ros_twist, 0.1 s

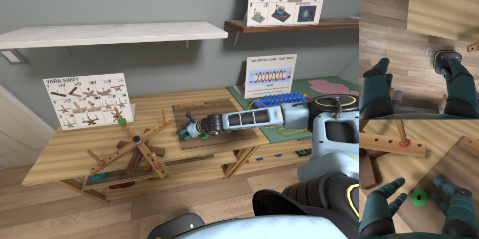R 507 -183 67, 56 38 -73, 56 -83 -1, 54, tips 19 -35 131, 19 35 131, -19 34 131, -19 -35 131. L 430 517 282, 0 0 -100, 0 -100 0, 112, tips 19 66 131, 19 -66 131, -19 -66 131, -19 66 131. Base. Head -19 46. Camera 129 -26 591, 65 -23 -73, -33 -94 0

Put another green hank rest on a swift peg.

right_twist: {linear: {x: -0.002, y: 0.000, z: -0.092}, angular: {x: -0.02, y: -0.04, z: 0.00}}
right_gripper: {position: 0.051}
right_thumb: {thumb_x: 0.000, thumb_y: 0.012, thumb_z: 0.000}
right_index: {index_x: 0.000, index_y: 0.000, index_z: 0.000}
right_middle: {middle_x: 0.000, middle_y: 0.000, middle_z: 0.000}
right_ring: {ring_x: 0.000, ring_y: 0.000, ring_z: 0.000}
left_twist: {linear: {x: 0.000, y: 0.000, z: 0.000}, angular: {x: 0.00, y: 0.00, z: 0.00}}
left_gripper: {position: 0.112}
left_thumb: {thumb_x: 0.000, thumb_y: 0.000, thumb_z: 0.000}
left_index: {index_x: 0.000, index_y: 0.000, index_z: 0.000}
left_middle: {middle_x: 0.000, middle_y: 0.000, middle_z: 0.000}
left_ring: {ring_x: 0.000, ring_y: 0.000, ring_z: 0.000}
cmd_vel: {linear: {x: 0.000, y: 0.000}, angular: {z: 0.00}}
head: {pan: 0.00, tilt: 0.00}
